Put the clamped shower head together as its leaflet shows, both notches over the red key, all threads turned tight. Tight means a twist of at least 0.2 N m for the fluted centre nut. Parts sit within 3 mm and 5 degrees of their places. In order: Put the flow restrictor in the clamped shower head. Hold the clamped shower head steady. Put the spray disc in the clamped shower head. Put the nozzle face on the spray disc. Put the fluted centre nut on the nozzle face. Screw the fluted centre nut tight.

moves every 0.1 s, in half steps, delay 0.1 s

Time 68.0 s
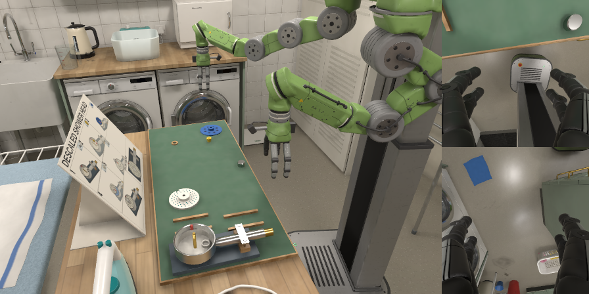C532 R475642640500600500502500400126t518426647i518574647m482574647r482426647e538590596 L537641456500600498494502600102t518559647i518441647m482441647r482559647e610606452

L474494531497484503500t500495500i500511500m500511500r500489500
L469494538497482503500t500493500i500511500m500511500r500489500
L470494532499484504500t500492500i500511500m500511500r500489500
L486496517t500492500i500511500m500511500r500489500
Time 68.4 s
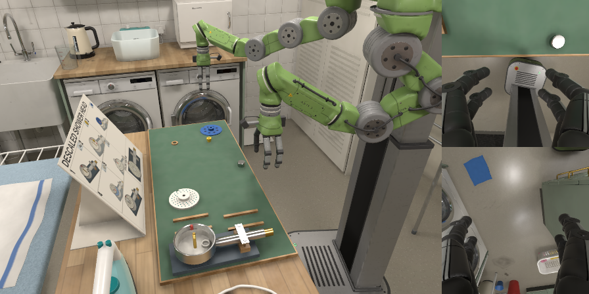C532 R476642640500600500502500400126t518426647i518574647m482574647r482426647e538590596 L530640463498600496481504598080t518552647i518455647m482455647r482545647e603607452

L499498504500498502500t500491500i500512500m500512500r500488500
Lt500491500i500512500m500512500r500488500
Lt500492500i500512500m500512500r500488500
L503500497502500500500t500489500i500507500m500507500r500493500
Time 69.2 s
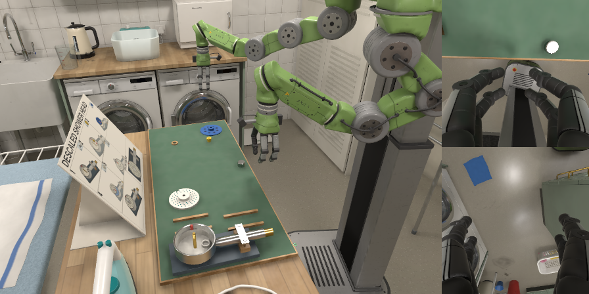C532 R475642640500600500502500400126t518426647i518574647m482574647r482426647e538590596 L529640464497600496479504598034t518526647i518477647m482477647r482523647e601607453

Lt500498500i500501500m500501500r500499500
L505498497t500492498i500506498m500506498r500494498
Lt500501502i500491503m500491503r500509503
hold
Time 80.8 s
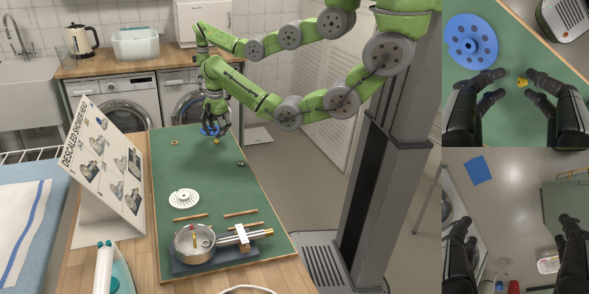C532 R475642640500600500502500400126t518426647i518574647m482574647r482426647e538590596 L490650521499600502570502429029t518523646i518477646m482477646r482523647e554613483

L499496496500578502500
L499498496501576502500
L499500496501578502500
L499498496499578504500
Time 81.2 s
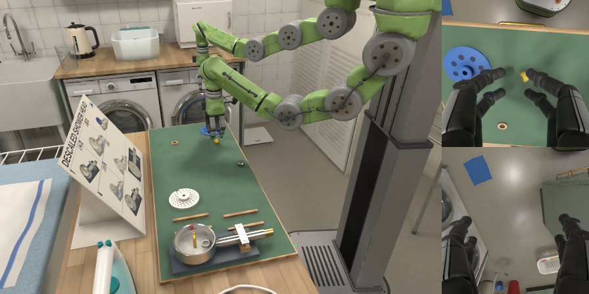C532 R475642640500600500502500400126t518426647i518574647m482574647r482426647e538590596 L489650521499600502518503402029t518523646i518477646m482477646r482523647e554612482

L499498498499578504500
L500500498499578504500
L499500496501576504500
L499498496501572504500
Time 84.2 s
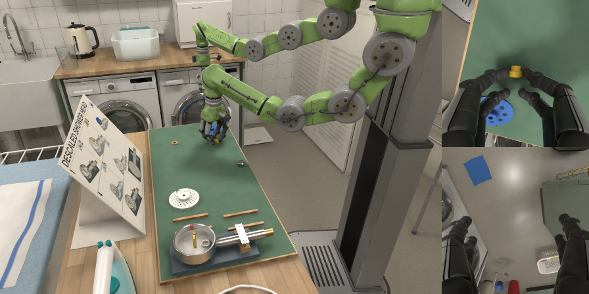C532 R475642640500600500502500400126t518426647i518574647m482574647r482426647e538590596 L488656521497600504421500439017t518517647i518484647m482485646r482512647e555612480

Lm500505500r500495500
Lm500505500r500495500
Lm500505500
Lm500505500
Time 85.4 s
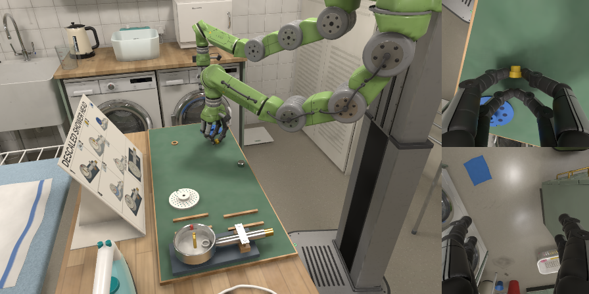C532 R475642640500600500502500400126t518426647i518574647m482574647r482426647e538590596 L488657521497600504421500439014t518514646i518485646m482493646r482504646e555613480

hold
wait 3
L502492499
L502486499502500500500
L501482496505494505500
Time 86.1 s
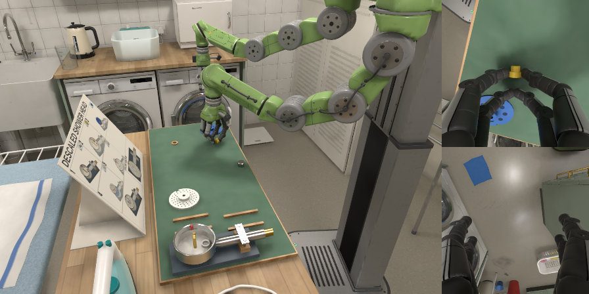C532 R475642640500600500502500400126t518426647i518574647m482574647r482426647e538590596 L488656521497600504421500439014t518514646i518485646m482493646r482504646e555612480

L501482494510486509500
L502484492517478514500
L502486490522472522500
L505490489524464528500
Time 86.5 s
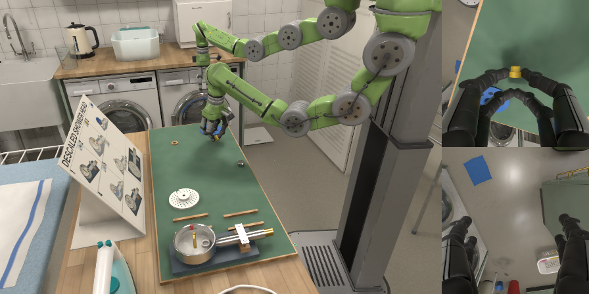C532 R475642640500600500502500400126t518426647i518574647m482574647r482426647e538590596 L487652520487598513429500429014t518514646i518485646m482493646r482504646e558616478

L505494489525458533500
L504496491524456537500
L506496491523454542500
L508496494518454545500
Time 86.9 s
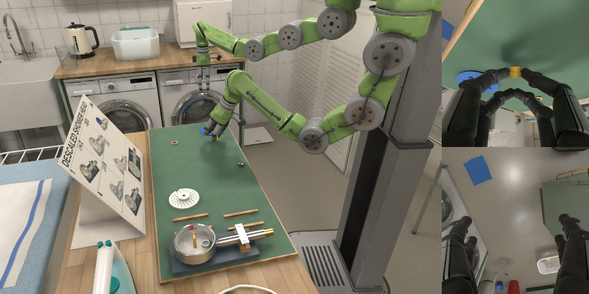C532 R475642640500600500502500400126t518426647i518574647m482574647r482426647e538590596 L487651518457588521455500411014t518514646i518485646m482493646r482504646e572628470

L510498494516454545500
L509500496512456544500
L507500496506460543500
L507502497502466535500
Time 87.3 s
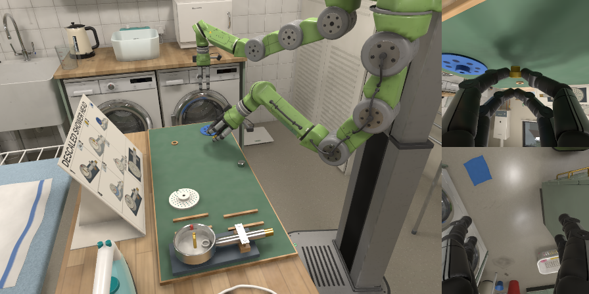C532 R476642640500600500502500400126t518426647i518574647m482574647r482426647e538590596 L487650517426566509488500401014t518514646i518485646m482493646r482504646e588635465

L506506499501472529500
L506506501501482521500
L504508499499490512500
L503510497
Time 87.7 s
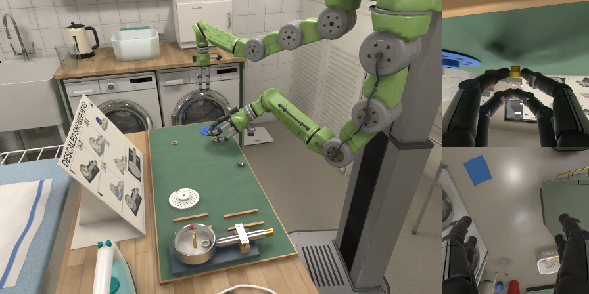C532 R475642640500600500502500400126t518426647i518574647m482574647r482426647e538590596 L488650517414551495506500400014t518514646i518485646m482493646r482504646e592637464

L503510497
L502508499
L502506499
hold
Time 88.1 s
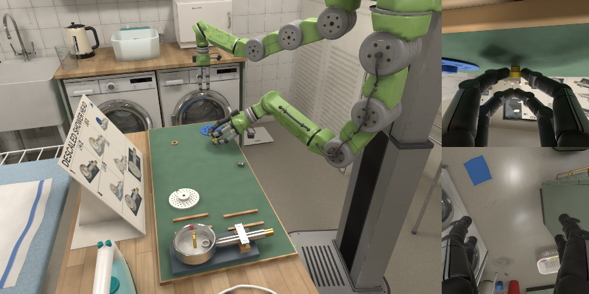C532 R475642640500600500502500400126t518426647i518574647m482574647r482426647e538590596 L488653517414550494507500400014t518514646i518485646m482493646r482504646e593638464

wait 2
L502500499
Lt500494498i500510496m500510496r500490495
L500500498t500498500i500504499m500503499r500496499
Lt500501500i500499500m500499500r500501500
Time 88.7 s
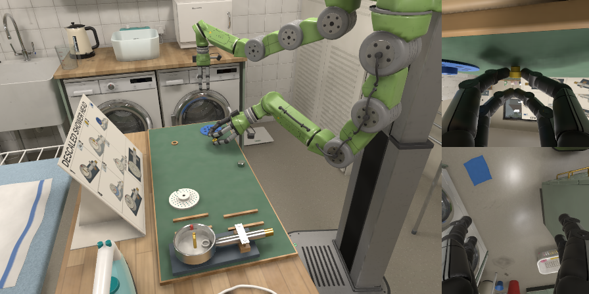C532 R475642640500600500502500400126t518426647i518574647m482574647r482426647e538590596 L488653517414550494507500400014t518515646i518485646m482493646r482504646e593638464

Lm500499500r500501500
Lt500501500i500498500m500498500r500502500
Lt500502500i500498500m500498500r500502500
Lt500506500i500494500m500493500r500507500
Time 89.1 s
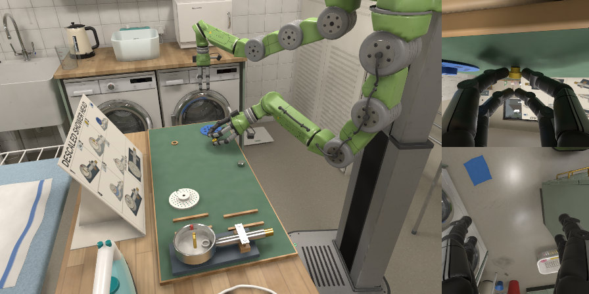C532 R475642640500600500502500400126t518426647i518574647m482574647r482426647e538590596 L488653517414550494507500400018t518516646i518482646m482490647r482506647e593638464

Lt500508500i500492500m500488500r500515500
Lt500505500i500495500m500489500r500514500
Lt500501500i500499500r500510500
L502496499
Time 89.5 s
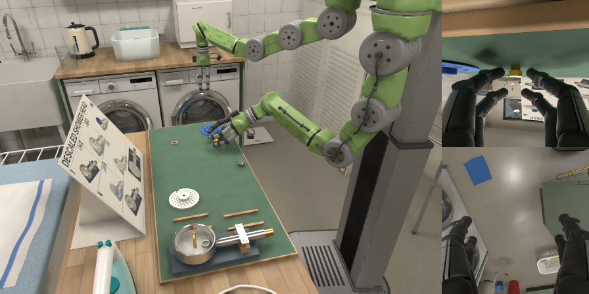C532 R475642640500600500502500400126t518426647i518574647m482574647r482426647e538590596 L488653517414550494507500400031t518524647i518476646m482481647r482518647e593638464

L502488499
L503478497i500501500
L503476497501500496500
L502478499501500488500
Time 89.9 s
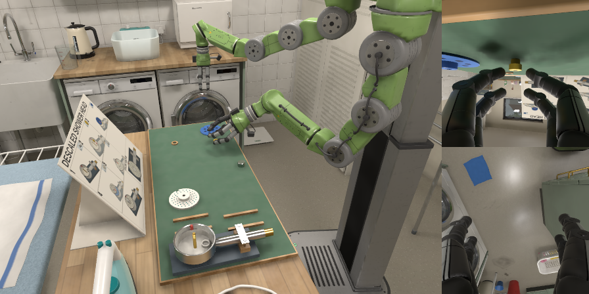C532 R475642640500600500502500400126t518426647i518574647m482574647r482426647e538590596 L488650517414550494507500400030t518523647i518477646m482478647r482522647e593637464

L502482499503500470500
L504484499503498453500
L504486499504498439500
L504488499504500431500
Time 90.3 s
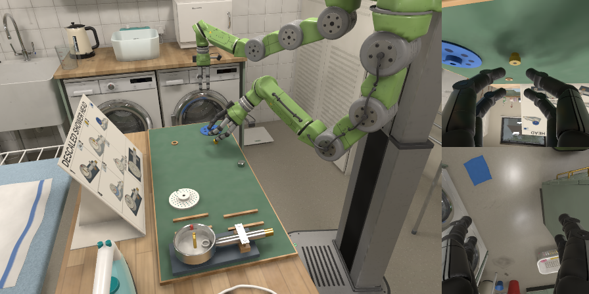C532 R476642640500600500502500400126t518426647i518574647m482574647r482426647e538590596 L489648517426567495507500400029t518523647i518477646m482478647r482522647e586634469

L506490499505502427500
L506492499505500427500
L504494499505500427500
L504494499507500428500
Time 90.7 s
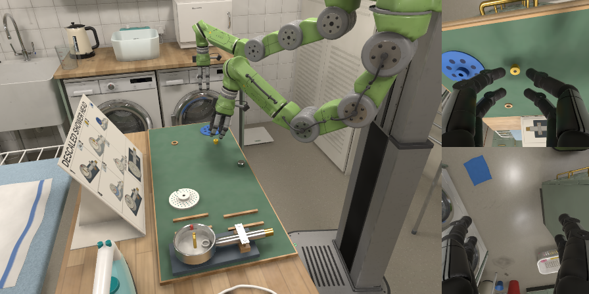C532 R475642640500600500502500400126t518426647i518574647m482574647r482426647e538590596 L491647517476597498507499400029t518523647i518477646m482478647r482522647e567622478

Re500496502 L505494497504498437500e417398511
L503496497504498449500
Re496494501 L505496497504500464500e452432505
L505496497503500478500
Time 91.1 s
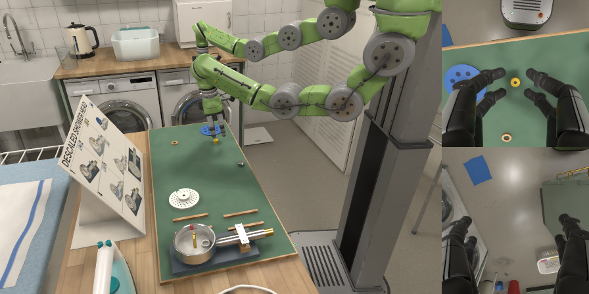C532 R475642640500600500502500400126t518426647i518574647m482574647r482426647e538590596 L492647517519598501507500400029t518523647i518477646m482478647r482522647e549602481

hold
R505496497 L505498495500500498500
hold
hold
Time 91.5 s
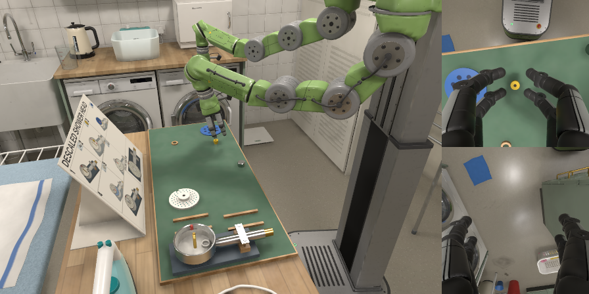C532 R475642640500600500502500400126t518426647i518574647m482574647r482426647e538590596 L493646517526596502507500400029t518523647i518477646m482478647r482522647e546596481

L502512499
L504524499e498510501
L505528497e500508500
L505528497e502508500
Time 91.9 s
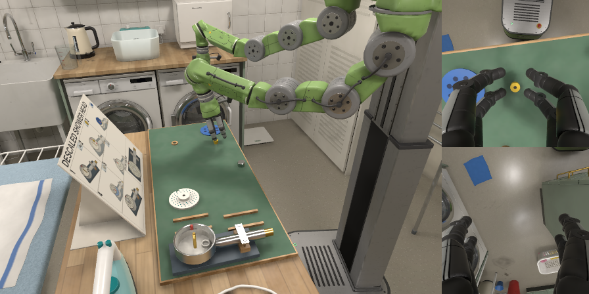C532 R475642640500600500502500400126t518426647i518574647m482574647r482426647e538590596 L493650517526596502507500400029t518523647i518477646m482478647r482522647e546597481

L505524497e500508500
L502516499e500506500
L502508499
hold
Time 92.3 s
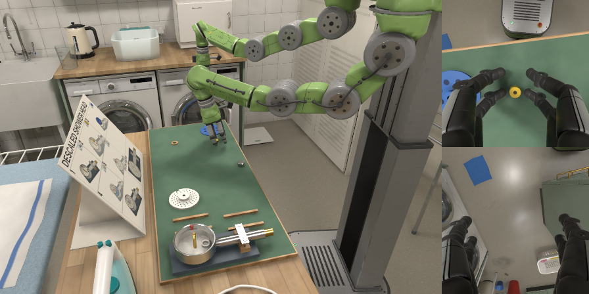C532 R475642640500600500502500400126t518426647i518574647m482574647r482426647e538590596 L493655517526596502507500400029t518523647i518477646m482478647r482522647e546599481

L503498497
Lt500497500i500502500m500503500r500497500
Lt500495500i500504500m500505500r500494500
Lt500495500i500504500m500505500
Lt500495500i500504500m500505500r500494500
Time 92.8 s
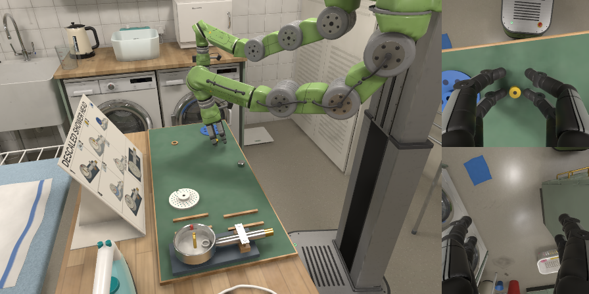C532 R475642640500600500502500400126t518426647i518574647m482574647r482426647e538590596 L493655517526597502507500400025t518520647i518479646m482480647r482520647e546599481

Lt500495500i500504500m500505500r500494500
Lt500495500i500504500m500505500r500494500
Lt500495500i500504500m500500499r500499499
Lt500495500i500504500m500500499r500500499
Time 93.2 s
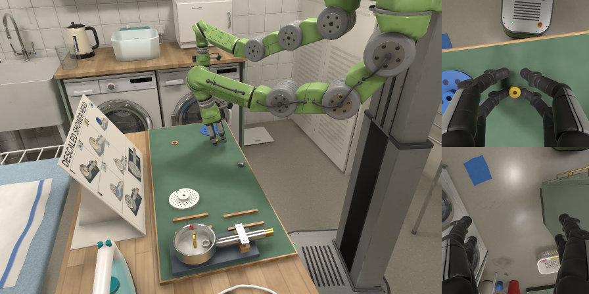C532 R475642640500600500502500400126t518426647i518574647m482574647r482426647e538590596 L493655517526597502507500400014t518514647i518484646m482484647r482515648e546599481

Lt500495500i500504500
Lt500495500i500504500
Lt500495500i500504500
Li500504500
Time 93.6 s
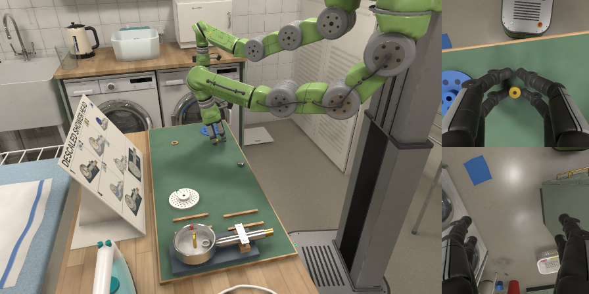C532 R475642640500600500502500400126t518426647i518574647m482574647r482426647e538590596 L493655517526597502507500400003t518507647i518488646m482483647r482516647e546599481

Li500504500
Li500505500
Li500501499r500498499
Lt500496498i500505497m500506498r500494498
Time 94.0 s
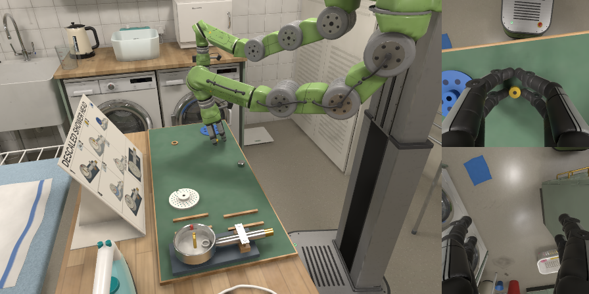C532 R475642640500600500502500400126t518426647i518574647m482574647r482426647e538590596 L493655517526597502507500400000t518505647i518492647m482483647r482516647e546599481

Lr500494498
Lt500496498i500505498r500494498
hold
L502496499
L502488499
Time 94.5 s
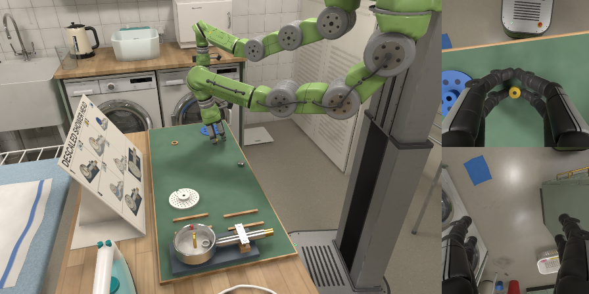C532 R475642640500600500502500400126t518426647i518574647m482574647r482426647e538590596 L493655517526597502507500400000t518504646i518492646m482484646r482515646e546599481

L504478493
Re497494503 L501472471e501478488
Re497494503 L496472446500498500500e502468474
Re498496501 L494474421500496500500e503468462
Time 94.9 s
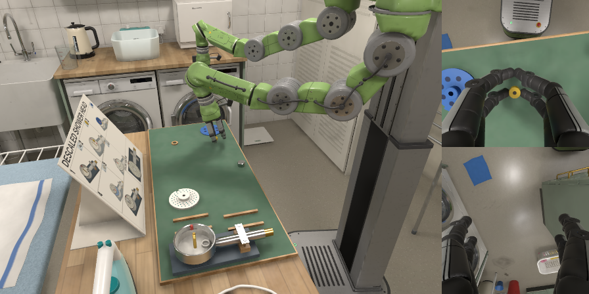C532 R475642640500600500502500400126t518426647i518574647m482574647r482426647e538590596 L493651514526597502507500400000t518504646i518492646m482484646r482515646e547597480

Re496496499 L492478404500496500500i500504498e504476456
L490482395500496500500
L490484395498496500500
L490484393498496500500t500497499
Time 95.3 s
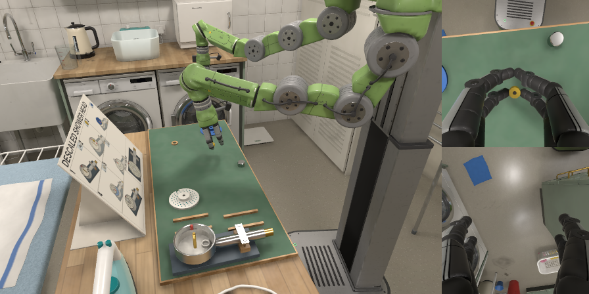C532 R475642640500600500502500400126t518426647i518574647m482574647r482426647e538590596 L490646493525597504511501401000t518504646i518491646m482484646r482515646e549592470

L492482393
L493482391498496500500
L493482389
L495482390499496498500t500498498
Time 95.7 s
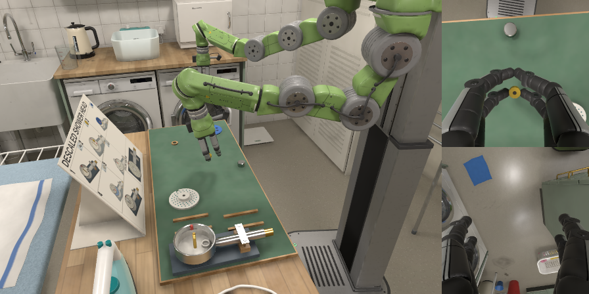C532 R475642640500600500502500400126t518426647i518574647m482574647r482426647e538590596 L488643470525597504514500401000t518504646i518491646m482484646r482515646e550589459

L495482390
L497482390500496500500
L499484389500496502500e490490455
L501486389498496500500e488494454
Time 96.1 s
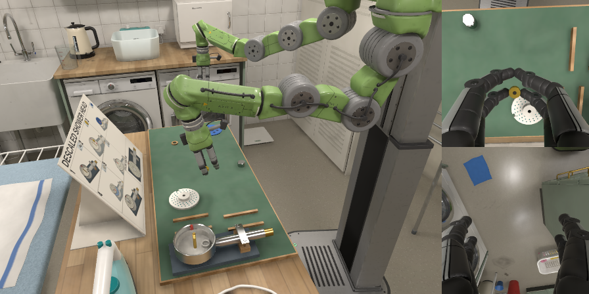C532 R475642640500600500502500400126t518426647i518574647m482574647r482426647e538590596 L487639445525597505517501401000t518505646i518492646m482484646r482515646e548584449

L503488392498496500500e484494453
Re498494500 L503488392500496500500e485496451
L503490392500496500500
L505490392498496501500i500503499
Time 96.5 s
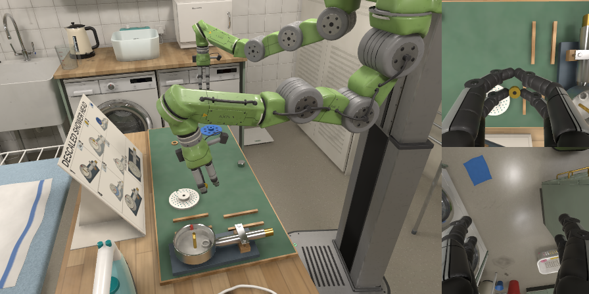C532 R475642640500600500502500400126t518426647i518574647m482574647r482426647e538590596 L487636422525597506520501402000t518505646i518492646m482484646r482515646e546582438

L507492393498496501500
L508490397
L506490403500496502500
L506492415
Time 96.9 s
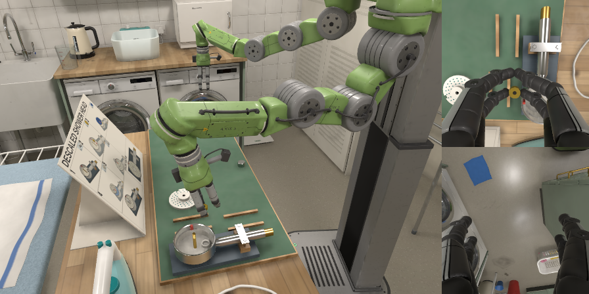C532 R475642640500600500502500400126t518426647i518574647m482574647r482426647e538590596 L487635398525597506522501403000t518505646i518492646m482484646r482515646e543579427

L505496433498498501500
L506502458
L503506478
L502504492
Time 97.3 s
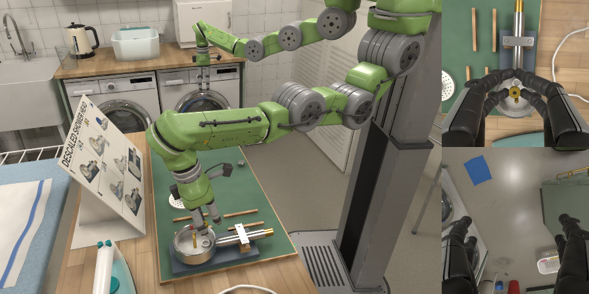C532 R475642639500600500502500400126t518426647i518574647m482574647r482426647e538590596 L488635386525597507524500403000t518505646i518492646m482484646r482515646e541577418

L502500500500498500500
L503500503
hold
hold
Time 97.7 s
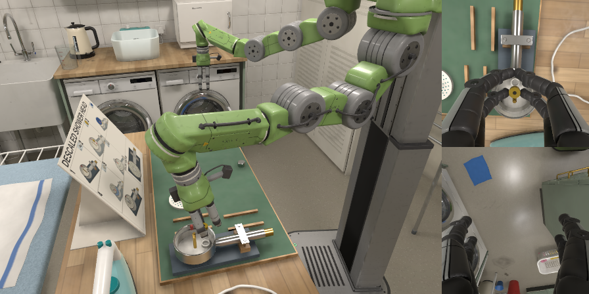C532 R475642640500600500502500400126t518426647i518574647m482574647r482426647e538590596 L488635385525597507525500403000t518505646i518492646m482484646r482515646e541578418

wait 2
L503498503
hold
L504500501
hold
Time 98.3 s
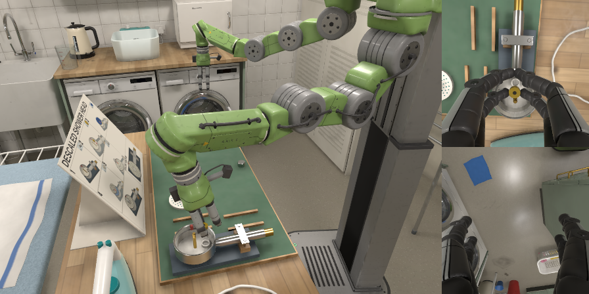C532 R475642640500600500502500400126t518426647i518574647m482574647r482426647e538590596 L488635386525597507525500403000t518505646i518492646m482484646r482515646e541578418

hold
hold
L504504499500502500500
L507512497500504500500
L505518497
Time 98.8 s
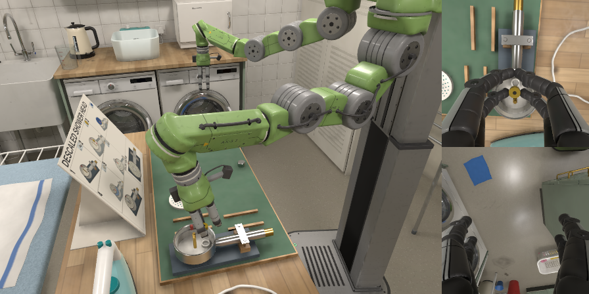C532 R475642640500600500502500400126t518426647i518574647m482574647r482426647e538590596 L488636386525597506524500403000t518505646i518492646m482484646r482515646e541578418

L504522499
L504526499
L502526500
L504524501
